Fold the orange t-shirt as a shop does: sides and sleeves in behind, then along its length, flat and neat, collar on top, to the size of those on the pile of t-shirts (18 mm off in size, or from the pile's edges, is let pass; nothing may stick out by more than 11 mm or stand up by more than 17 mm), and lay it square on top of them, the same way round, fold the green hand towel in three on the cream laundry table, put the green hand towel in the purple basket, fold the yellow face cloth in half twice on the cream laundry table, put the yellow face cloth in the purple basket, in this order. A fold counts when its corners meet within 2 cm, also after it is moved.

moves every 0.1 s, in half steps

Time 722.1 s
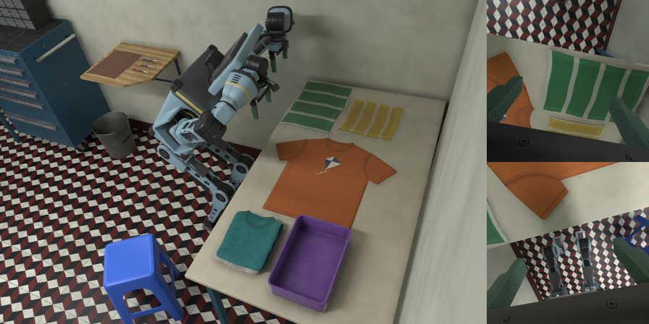C545 R482772589500600500454500411110e434744535 L505763658500600499546501589110e513746726

hold
B502498500
B507493501
B513486503
B519479504
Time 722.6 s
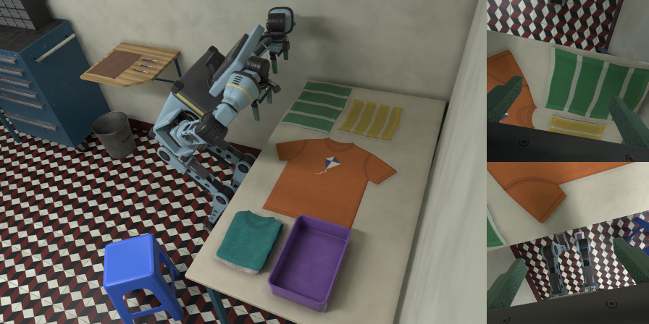C545 R484771584500600500454500411110e435744531 L507763654500600499546501589110e514746722

B525473505
B528470506
B530468506
B531467506
B530468506
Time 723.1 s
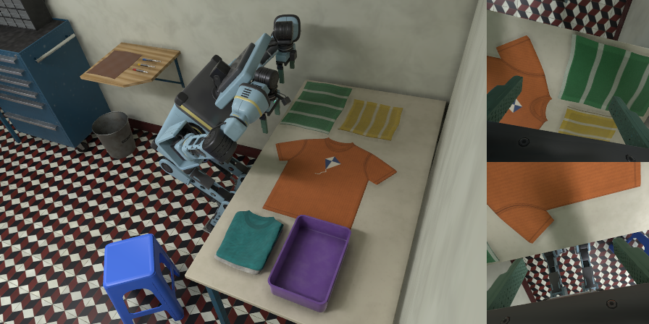C545 R492772563500600500456500410110e444744510 L513763634500600499544501590110e518746703

B528470506
B524474505
B518480504
B512487502
B506494501
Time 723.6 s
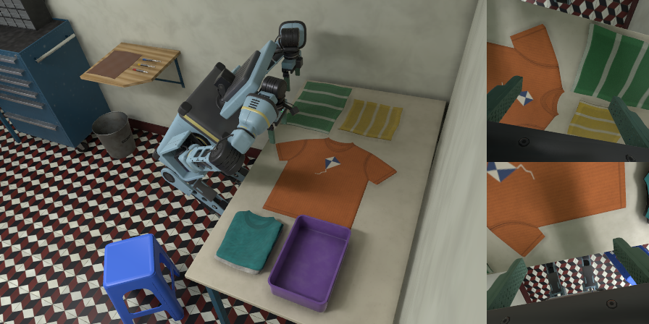C545 R497772549500600500458500409110e451744494 L517763620500600499542501591110e522746688

hold
hold
hold
hold
hold
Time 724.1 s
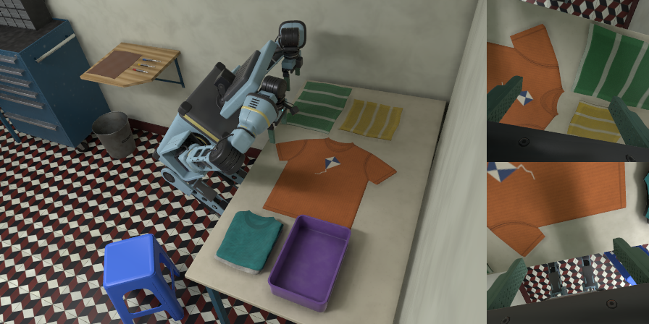C545 R497772550500600500458500409110e451744494 L517763621500600499542501591110e522746688

hold
hold
R505504493500506500500 L507506495500494500500
R509512482500512500494 L516514489500488500494
R516518473500518500500 L528522483500484500500
R523522466500522500491 L535528480500478500492
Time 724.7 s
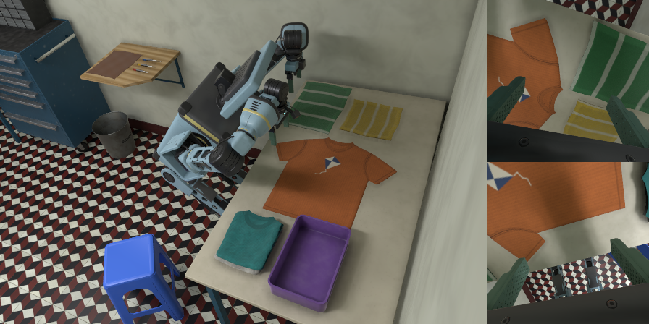C545 R499774546500600500450500413104e451746492 L521766619500600499535501594104e523747687

R526526459500526500500 L543532477500474500500
R527528455500530500494 L546534474500470500495
R527528453500532500500 L546536472500468500500e508506487
R527528455500530500495 L546536472500470500495
R527530457500530500500 L546536472500470498500
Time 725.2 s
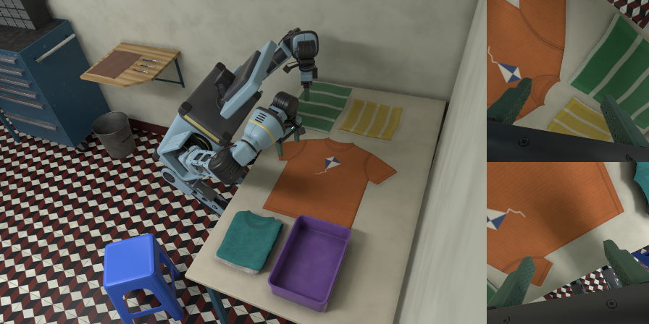C545 R507781534499600500429500430088e450751488 L533776612500600500508500600088e526749683

R529530455500530500495e494510489 L546536472500470500495
R529528453500530500500 L546536472498470500500
R529528455500532498495 L546536472500470500494
R527530455500532498500 L546536474500470498500
R527530453500530500495 L548536472500470498495
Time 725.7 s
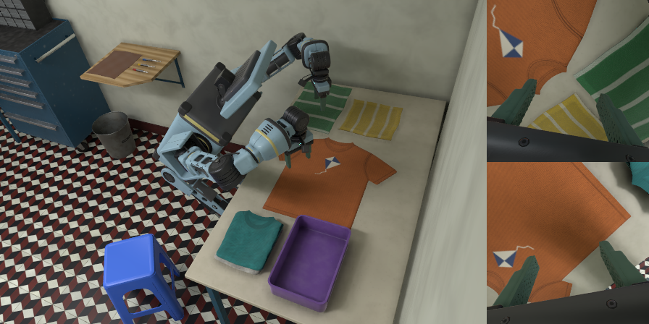C545 R515790522500600500411500454078e449754485 L546786604500600500479500598077e530753676

R529528455500530500500 L546536472500470500500e508504472
R529528455500530500494 L546536472500470500495
R527530455500530500500 L546536474500470500500
R527530455498530500495 L546538474500470500495
R529530455498532500500 L548538472500470498500
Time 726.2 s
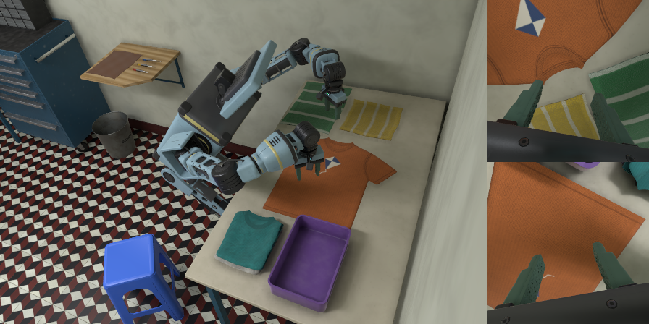C545 R522798509499600500402499481062e451759484 L559796597499600500452500588062e533756668

R529528455500532498495 L546536472500470498495
R527528455500530498500 L546536472500470500500
R527530455500530500495 L546536472498470500494
R529530455500530500500 L546536472500470500500
R529530455500530500494 L546536474500470500495
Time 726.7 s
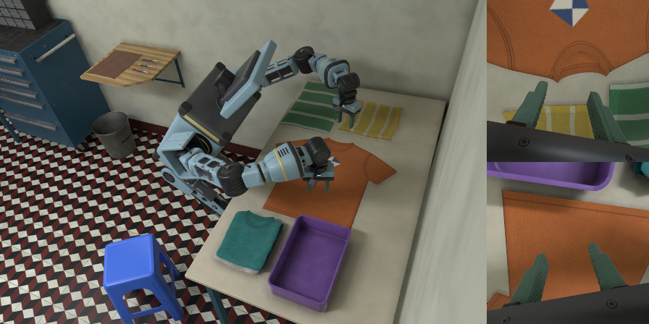C545 R530806497500600500401500511052e455764485 L572806590499600500429500570051e535761656

R527528455500530500500 L546538472500470498500
R527528455500530500496 L546536472500470498496
R526526459498528498500 L542534475500472500500
R522524464498526498500 L537530478500476500500
R518518471500520500500 L530524483500480498500
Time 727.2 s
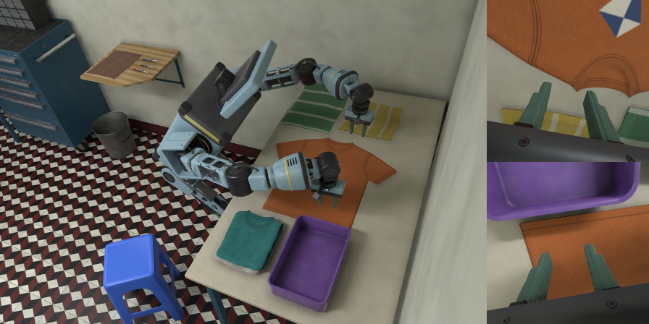C545 R537813485500600500407500537042e460768489 L584815583499600500413499549042e536767642

R513512480500514500500 L522516486500486498500
R507506491 L511508494
L502502498500498500497
R500500500
L500498500
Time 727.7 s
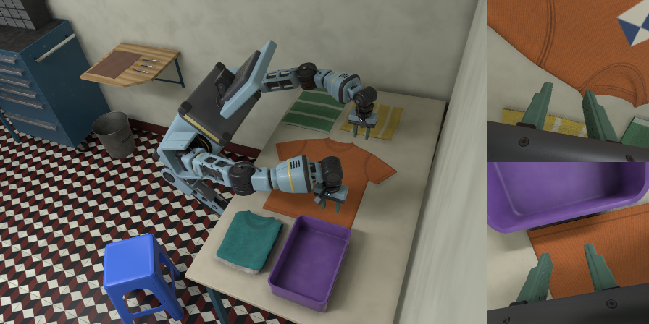C545 R539815483500600500410500543042e462769490 L587818582500600500410500543039e535769638

hold
hold
L500500500
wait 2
R500506500 L500506500
R500514500 L500512500
R500524500498500500500 L500520502
R500528498 L500526502
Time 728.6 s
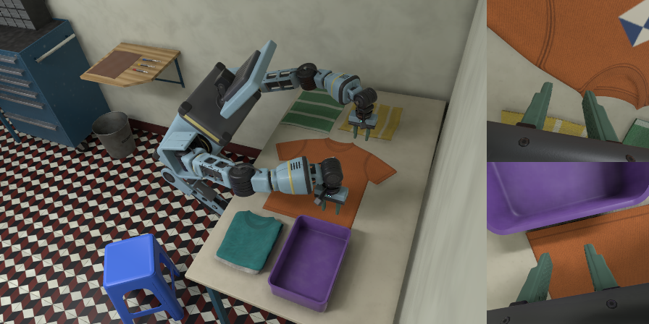C545 R539818483500600499410500543042e462771490 L587820582500600500410500543039e536770639

R498534498498500502500 L500532502
R498538498e499508496 L500534500
R498538500498500500500 L498534502
R498536500496502501500 L498534502
R498538500 L500534502
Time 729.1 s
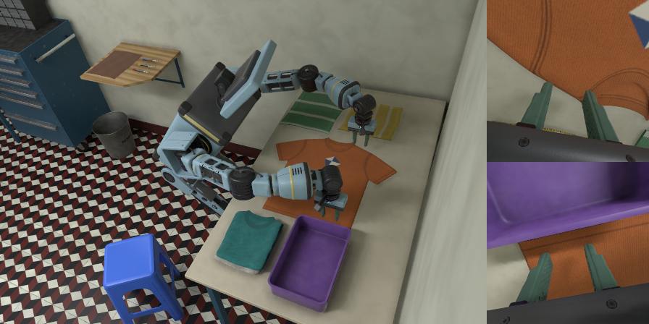C545 R538828482499600497410500543042e462774488 L587829582500600500410500543039e537774641

R500538500498500502500 L500532500
R498536498 L500530500
R498530500498500500500 L500528502
R500524500498500500500 L500522502
R500516500 L500514500
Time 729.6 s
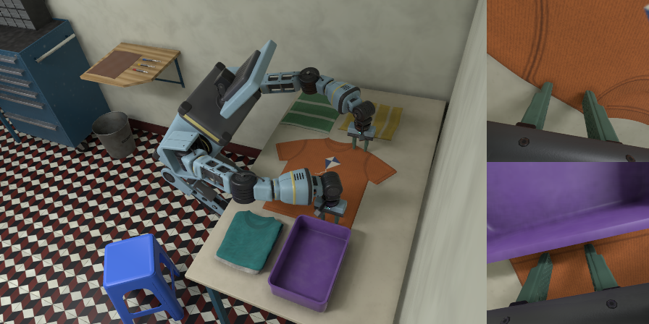C545 R538837482498600495410500543042e462778488 L587837583500600500410500543039e538778641

R500508500 L500508500
hold
hold
R500500500
hold
R500504500 L500502500e498492500
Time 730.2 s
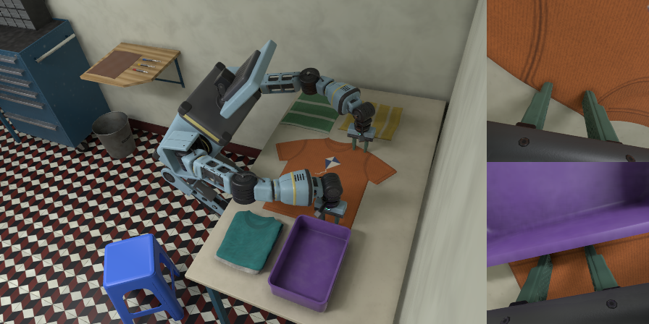C545 R538838482498600495410500543042e462778488 L587838583500600500410500543039e538779641

R500506500 L500504500
R500506500 L500504500
R500504500 L500504500
R500504500500500500497 L500504500
R500502500500500500496
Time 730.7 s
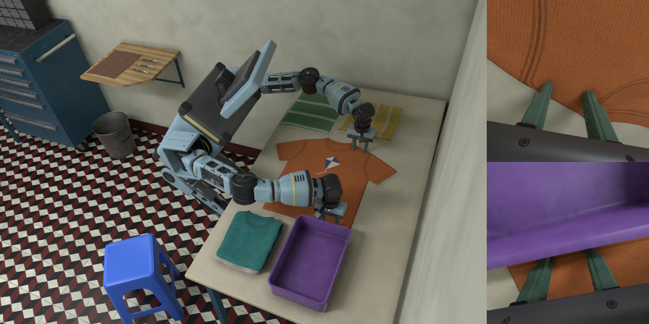C545 R538839482498600495410500543038e462779487 L587839583500600500410500543039e538778641

R500500500500500500508
hold
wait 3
R500502498 L500504500
R500504498
R500504500 L500506500
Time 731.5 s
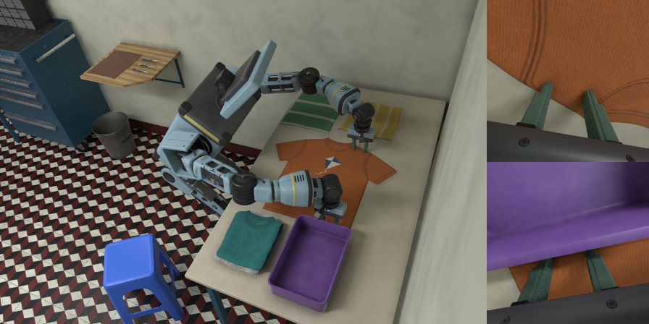C545 R538839482498600495410500543040e462779487 L587839583500600500410500543039e538778641

R500504500 L500508500
hold
hold
R500506500500500500495 L500508500500500500496
R500506500500500500490 L500508500500500500490
hold
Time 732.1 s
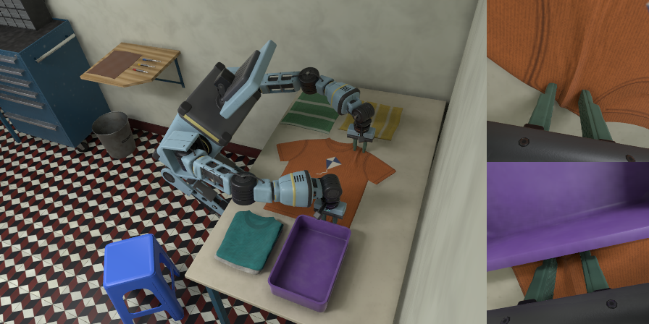C545 R538839482498600495410500543030e462779487 L587839583500600500410500543029e538778641

hold
hold
R502506500500500502495 L500508500500500500495
hold
hold
hold
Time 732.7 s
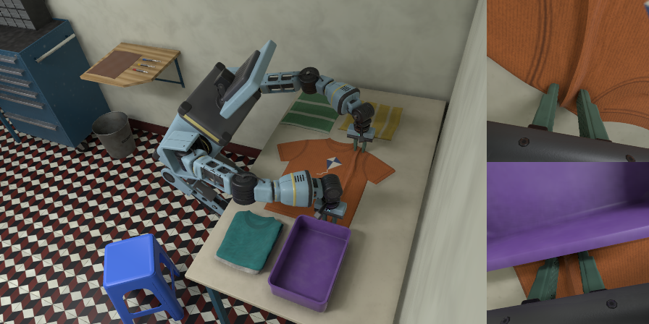C545 R538839482497600495410500543025e462779488 L587839583500600499410501543025e538778642

R500506500500500500495 L502508500500500502495
hold
hold
hold
R500506500500500500494 L500508500502500500495
hold
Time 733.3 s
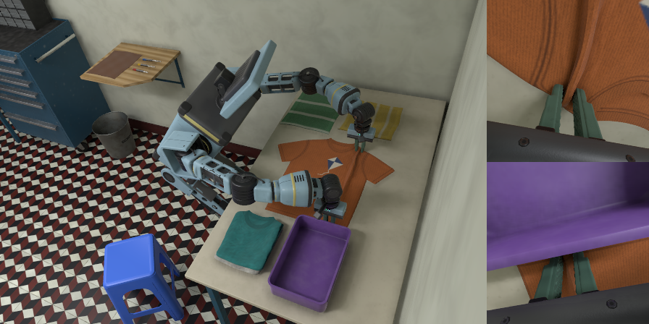C545 R538839483498600495410500543015e462779487 L587839583500600500410500543015e538778641

L502508500500500500500
hold
R502506498500500502495 L500508500500500500495
hold
hold
